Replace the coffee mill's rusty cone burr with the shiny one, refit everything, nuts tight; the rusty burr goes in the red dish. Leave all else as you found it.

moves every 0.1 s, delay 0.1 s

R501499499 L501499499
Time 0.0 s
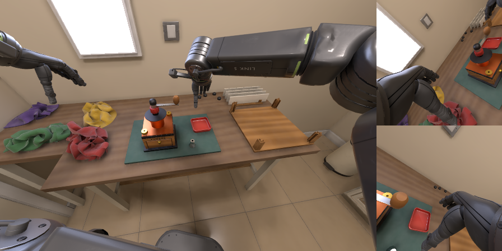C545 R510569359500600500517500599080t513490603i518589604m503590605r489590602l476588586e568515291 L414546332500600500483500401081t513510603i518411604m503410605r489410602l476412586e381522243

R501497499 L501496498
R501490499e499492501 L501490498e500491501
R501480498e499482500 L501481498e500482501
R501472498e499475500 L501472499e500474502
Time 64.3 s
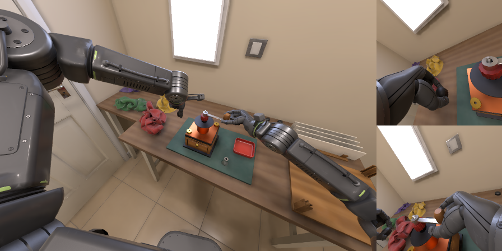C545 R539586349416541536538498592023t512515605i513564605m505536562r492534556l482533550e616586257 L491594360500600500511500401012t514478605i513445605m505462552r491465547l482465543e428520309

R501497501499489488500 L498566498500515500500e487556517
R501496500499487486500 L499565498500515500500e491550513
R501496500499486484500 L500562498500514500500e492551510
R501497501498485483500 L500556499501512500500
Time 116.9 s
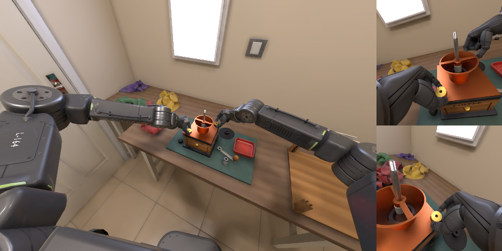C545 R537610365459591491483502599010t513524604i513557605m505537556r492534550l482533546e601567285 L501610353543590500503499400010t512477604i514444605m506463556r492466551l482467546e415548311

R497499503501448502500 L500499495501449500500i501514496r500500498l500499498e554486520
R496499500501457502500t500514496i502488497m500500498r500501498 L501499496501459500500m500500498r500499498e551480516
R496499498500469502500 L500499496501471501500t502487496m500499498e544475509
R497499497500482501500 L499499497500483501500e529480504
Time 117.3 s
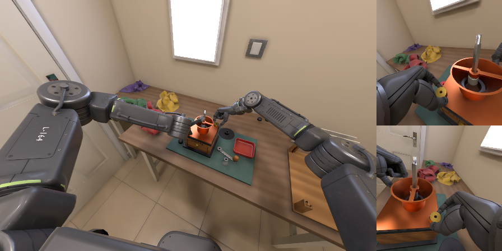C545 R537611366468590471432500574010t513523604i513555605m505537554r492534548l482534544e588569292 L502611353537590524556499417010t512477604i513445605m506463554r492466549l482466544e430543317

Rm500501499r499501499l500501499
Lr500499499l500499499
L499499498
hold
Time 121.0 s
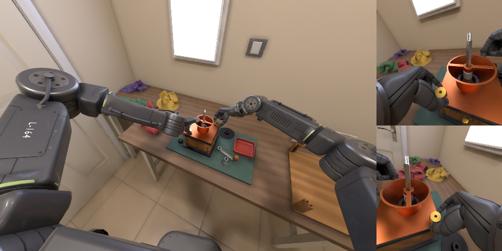C545 R537610366460591488475502597015t514521604i513560604m505536556r492533550l482534545e602565284 L502610353542590505513499401015t512480604i514441606m506463556r492467550l482466545e418538311

R498498495502551502500t499502501i500499501m500500507r500500505l501499505 L499499502500550499500t501495500i499506499m499500506r500499505l500501505e487497493
R499497498502543502500t499504501i500498501 L500498503500542498500t500494500i499506499e498495498
R500497499502533501500i500497500 L501497504501531498500i500505500e502500501
R500498500501520500500t499505500i500495500l500500501 L502497502501518498500t500496500i500499500e500505501
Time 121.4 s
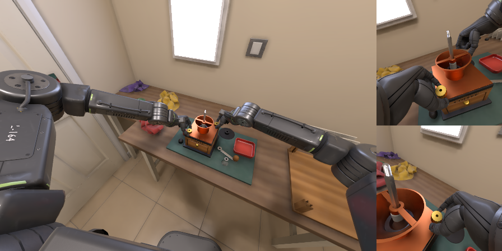C545 R537610365459590513530500595013t513522605i513560605m505536562r492533554l482533549e602568283 L501611353538590480458498409013t512478604i512442605m505463561r492466555l482467550e415538309

Rt500501500i500495500 Lt500499500i500501500
R500499499t500505499i500498500 Lt501493498i501507498r500500499l500500499e497508500
R500500499500498500500t502511497i501493498m500500498r500500499l500500499 L500499499500499500500t502487497i502513497m500500497r500500497l500500498e496510500
R501500500500491500500t502517495i502488496m500500497r500500497l500500498 L500499498500491500500t502485496i502514496l501500498e495508499
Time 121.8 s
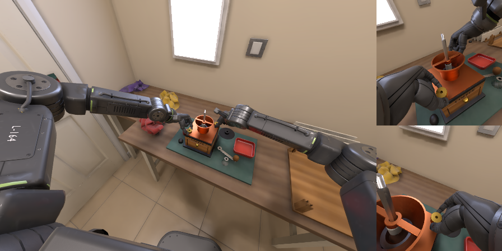C545 R537610365461590518541500591012t512522605i513558606m505536562r492533555l482533550e601568284 L502610354537590477448499414012t513478605i513444605m505463562r492466555l482467550e414540310

R501500500499481500500t502517495i502486496l501500498 L499500497500482501500l501499498
R501500501499466500500m500500497l501500498 L499500496500468501500t501484495i501514496m500500497r500500498l501499498
R501500502499454500500m500500497r500500498l501501498 L499500496501456500500t501485496r500500498l500500498
R500499503500447500500r500500498 L499499496502447499500t503487496m500500497r499500498l500500498
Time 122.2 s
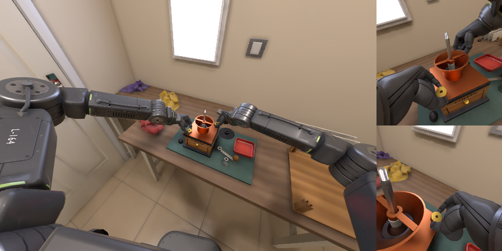C545 R537610365458591506516501599009t513525605i513557605m505536559r492533552l483533547e603566283 L501610353540590486470498405010t511476604i513444605m505463558r492466552l483467547e412545309

R500499504501445501500m500500497r500500498l500500498 L500499497502444499500m500500498r499500498l500500498e527515515
R499499504501445502500 L500499496501445499500e541501519
R497499503501448502500m500500497r500500498l500500498 L501499496501448500500m500500498r500499498l500500498e552484520
R497498501501457502500 L501499496501458501500e550480516
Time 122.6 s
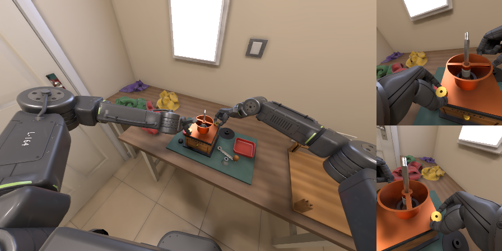C545 R537610366463591479454502589009t515524605i513557605m505537555r492533550l482533545e595569289 L501610354541590514533499406010t512476604i512444605m505463555r491466549l482467545e422547315

R497498500501469502500t499512496i501491497 L501499497501470501500t502489497i502511497e544473510
R498499498500488501500t499504499i500497499m500500501r500500501l500500501 L500499498500489501500t501496499i501504499m500500501r500501500l500500501e526474503
R498499497500507500500t500500499i500501500 L499499498500507501500t501501500i500499500r500501501
R500499497500528499500t500499500i500502501 L498499500499527501500t501501500i500499500
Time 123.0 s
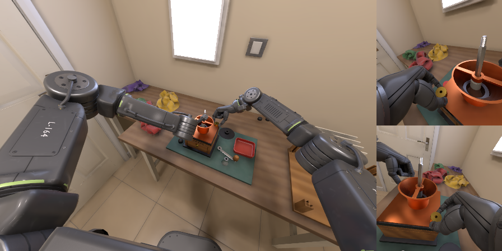C545 R537610366469590469429500570011t514523605i513556605m505536554r492533549l482533545e588569292 L502610353535590526560500420011t511477604i513444605m505463554r492466549l482467544e432538316

R501499496500543499500i500503500 L498499501499541500500t501502500i500499500
R501499495500551500500t501499500 L498499502500550500500t500502500i500498500
R500499493500553501500t500495500i500505500m500500501r500500501l500500501e529488481 L498499502500553500500t500505500i500496500m500500501r500500501l500500501e459502484
R499498494501552502500i500503500m500500504r500500502l500499502e516495488 L498500502500553500500t500505500m500500504r500500502l500500502e471502487
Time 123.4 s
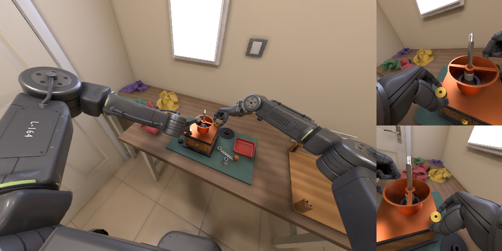C545 R537610366461591487470501595015t515521605i513559605m505537555r492533550l482533545e601566284 L502610353542590507517499402015t512480604i513441605m505463555r492466549l482467545e418538312

R498498495501551502500t498502500i500500501m500500507r500500505l500500505 L499500502500551500500t501499500i500501500m500500507r500500506l501501505e482498491
R499498497502545501500t499507499i500496500 L500498502500544499500t501495500i500505500m500500506e494496496
R500498498502537501500i500495500 L501497503501535498500e501498500
R500498499501525500500t500506500i500494500 L502496503501522498500t500496500i500501500
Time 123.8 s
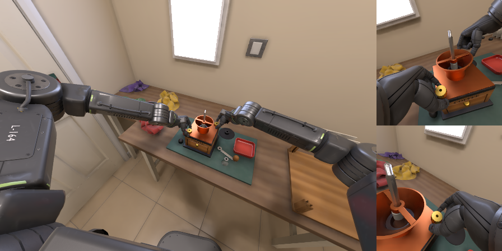C545 R537610365458590511526500597013t513522605i513560605m505536562r492533555l482533550e603567283 L501611353538591482461498408015t513479604i513441606m505464562r492466555l482468549e415538309

Ri499500500 L502497501501511498500t500497500e499507501
Rt500503499i500496499l500500499 Li500505499
R500499499500500500500t501509497i501491497m500500498r500501498l500500498 Lt501490498i501511498m500500498r500500498l500499499e496510500
R501500500500494500500t501514495i502485496m500500497r500500497l501500498 L500500499500494500500t501485496i502516496m500500497l500500498e497508500
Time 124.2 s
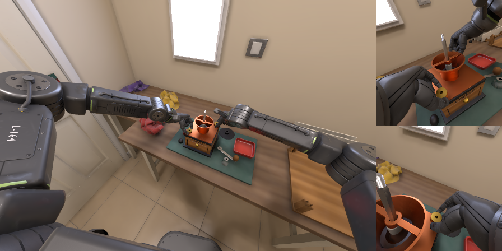C545 R537610365461590518541500591011t512523605i512558605m505536562r492533555l482533550e601568284 L502610354537590477448500414013t512479605i513444605m505463562r492466555l482468550e414539310

R501500500500486500500i502487496l501500498 L499500498500486500500r500500497l501500498
R501500501499472500500t501515496i502486497m500500497r500500498l501500498 L499501496500473501500t502483495i502513496m500500497l501500498
R500500501499459500500r500500498 L499500495500460501500i502514496r500500498l501500498
R500500502500449500500t501514496i502486496m500500497r500500498l500500498 L499499496501450500500t502485496i502515495m500500497r500500498l500500498
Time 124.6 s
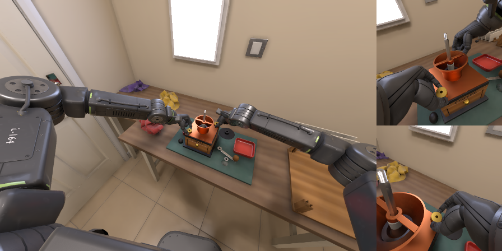C545 R537610365458590508521501598009t513525604i512556605m506537558r492534552l483533547e603566283 L501610353540590484466498406010t512477604i513445605m505463558r492466552l483467547e412544309

R500499504501445501500r500500498l500500498 L499499497502445499500t503487496r500500498l500500498e519521512
R499499504501445501500 L500499497502445499500e536508518
R498499503501446502500m500500498r500500498l500500498 L501499496501446500500t502486496m500500498r500500498l500499498e551492521
R497499501500453502500 L501499496501454500500e552484518
